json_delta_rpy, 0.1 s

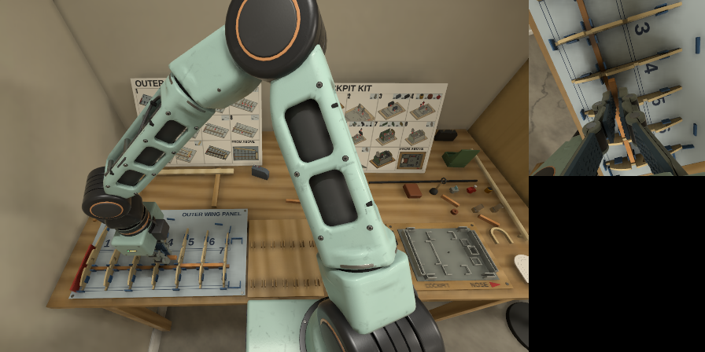R 228 387 924, 1 0 -100, 100 -2 1, 7. Base. Head -1 52. Camera -5 135 1536, 62 -1 -78, -1 -100 0

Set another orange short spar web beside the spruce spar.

{"arm": {"position": {"x": -2.0, "y": 0.3, "z": -2.8}, "rotation": {"roll": 0.0, "pitch": 0.0, "yaw": 0.3}, "grip": 0.00}}
